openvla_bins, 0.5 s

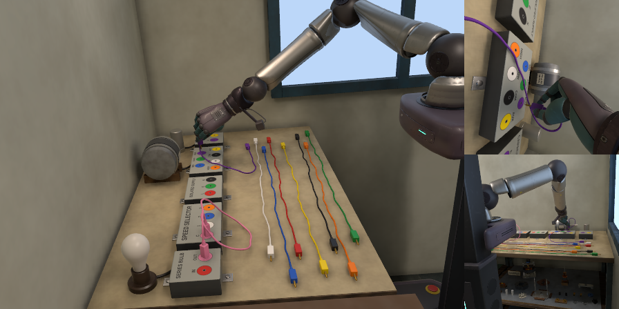R -100 -53 1354, -47 46 75, -69 34 -64, 2, tips 16 34 125, 16 57 127, 7 45 63, -10 43 56, -22 42 51. Base. Camera 580, -8 -91 -40

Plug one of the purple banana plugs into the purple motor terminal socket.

130 134 130 126 127 130 0 128 128 128 128 128 128 128 128 128 128 128 128 128 128 128 128 128 128
